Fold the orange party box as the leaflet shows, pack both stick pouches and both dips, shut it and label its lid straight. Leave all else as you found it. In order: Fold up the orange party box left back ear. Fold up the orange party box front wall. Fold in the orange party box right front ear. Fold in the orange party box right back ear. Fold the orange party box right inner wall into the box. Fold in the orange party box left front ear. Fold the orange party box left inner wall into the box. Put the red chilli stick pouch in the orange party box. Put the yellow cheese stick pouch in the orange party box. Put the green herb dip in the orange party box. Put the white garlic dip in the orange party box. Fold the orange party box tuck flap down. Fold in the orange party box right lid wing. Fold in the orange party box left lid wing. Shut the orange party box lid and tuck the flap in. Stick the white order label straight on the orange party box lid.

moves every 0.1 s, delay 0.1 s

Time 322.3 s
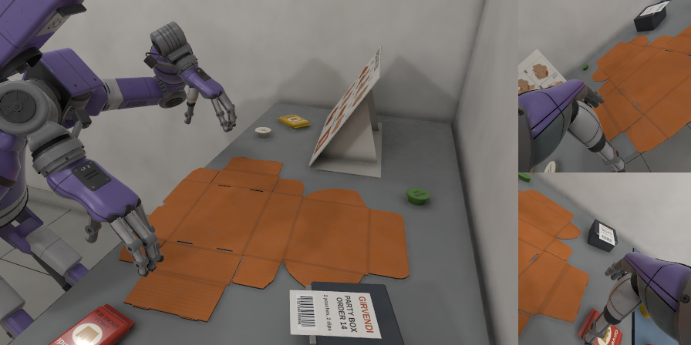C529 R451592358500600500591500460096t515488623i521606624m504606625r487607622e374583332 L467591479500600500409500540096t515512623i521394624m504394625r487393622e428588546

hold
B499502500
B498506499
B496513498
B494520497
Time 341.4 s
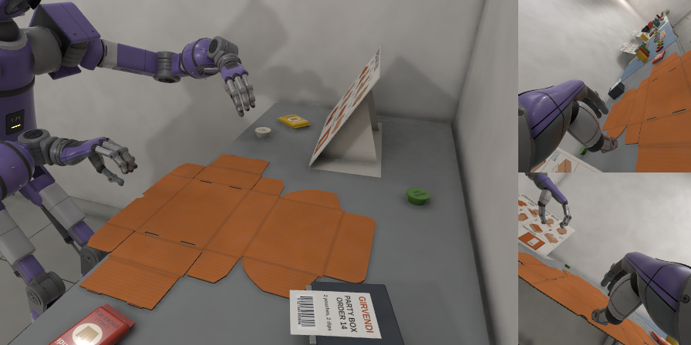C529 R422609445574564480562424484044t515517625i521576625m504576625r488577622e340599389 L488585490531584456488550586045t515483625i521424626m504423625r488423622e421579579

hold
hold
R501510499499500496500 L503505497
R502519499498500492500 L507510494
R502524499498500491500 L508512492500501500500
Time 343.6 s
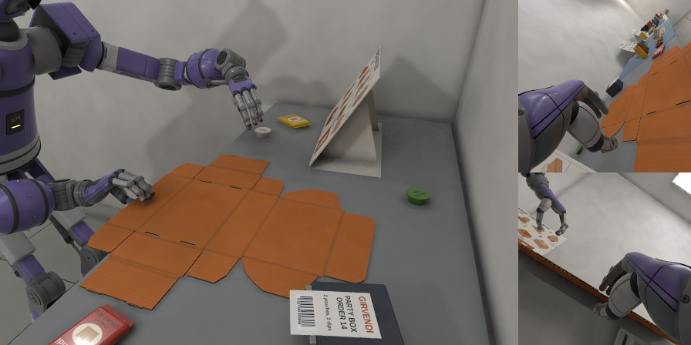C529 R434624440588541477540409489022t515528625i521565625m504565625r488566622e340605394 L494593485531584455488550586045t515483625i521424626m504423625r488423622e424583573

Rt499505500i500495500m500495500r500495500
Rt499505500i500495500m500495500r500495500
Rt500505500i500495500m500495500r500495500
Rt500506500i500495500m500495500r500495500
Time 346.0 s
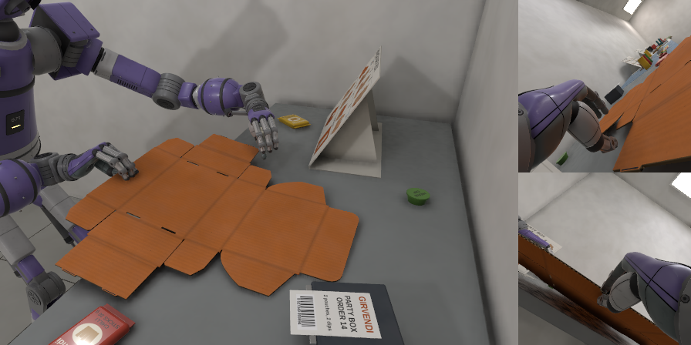C529 R426607443588542476541409489000t515542623i518554625m504554625r487552621e338602391 L503609475521576438494564577045t515483625i521424626m504423625r488423622e428592550

R495481502 L498518494500502500500
R497489501500500501500t503529484i501480490m500492496 L499512496
L499504498
hold
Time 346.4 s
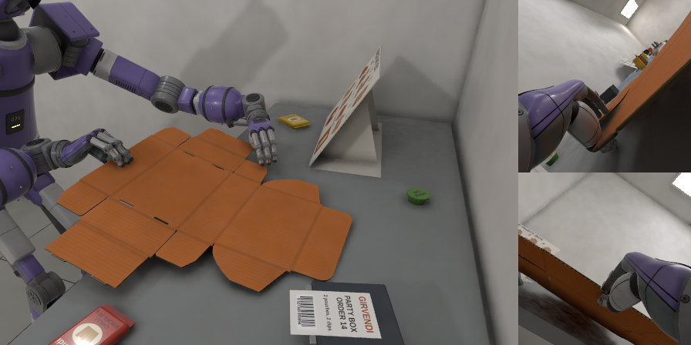C529 R424600444587544477542410489000t515542623i520554625m504554625r487552621e339599389 L503616472518576437496564577044t515483625i521424626m504423625r488423622e428593546

L500500501
Ri499481491 L500500501
R497500501 L498500502 B502500500
R494500503 L495500503 B506500500
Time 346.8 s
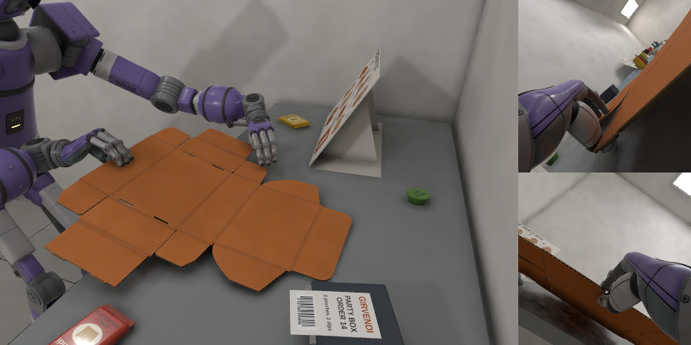C529 R424600444587544477542410489000t515541623i520554625m503554625r487552621e339599389 L503616472518576438496564577044t515483625i521424626m504423625r488423622e428593546

R492500504 L492500504 B509500500
R491500505t503529485i501480490 L490501504 B512500500
R490500505 L490501505 B513500500
R490500504 L491500505e495503514 B512500500
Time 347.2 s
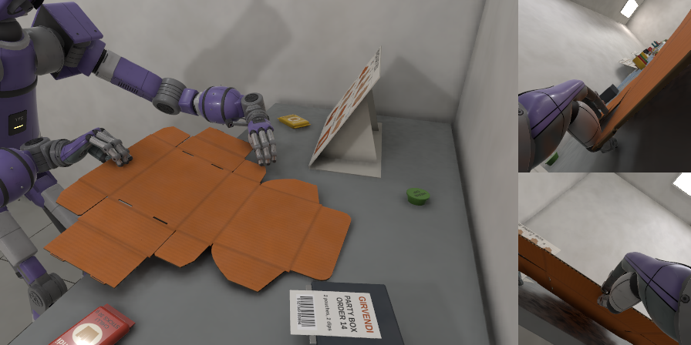C529 R424600444587544477542410489000t515542623i519554625m503554625r487552621e341601389 L503616472519576438496564577044t515483625i521424626m504423625r488423622e429595549

R492500504 L492500504 B509500500
R495500503 L494499503 B505500500
hold
hold
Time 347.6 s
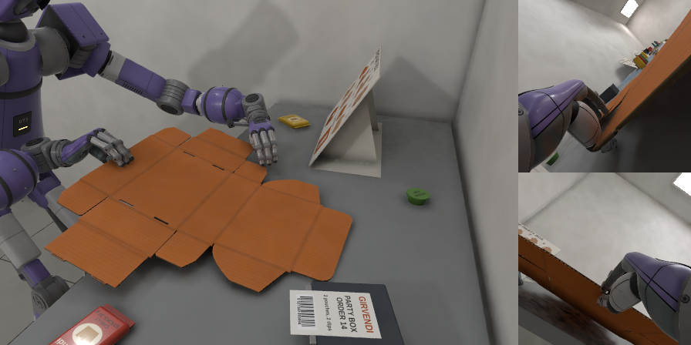C529 R424600444587544477542410489000t515541623i520554625m503554625r487552621e343602388 L503616472519576438496564577044t515483625i521424626m504423625r488423622e430596552

hold
hold
L498500494500503500500
Rt502529485r501494497 L496500488501505500500
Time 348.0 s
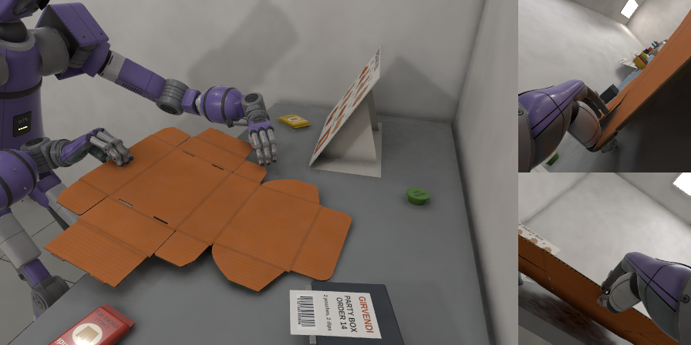C529 R424600444587544477542410489000t515541623i520554625m503554625r487552621e343602388 L503616472519576438496564577044t515483625i521424626m504423625r488423622e430596552

L495500484501506500500
L495500484501507499500
L496500485501507499500
L496500485501506500500
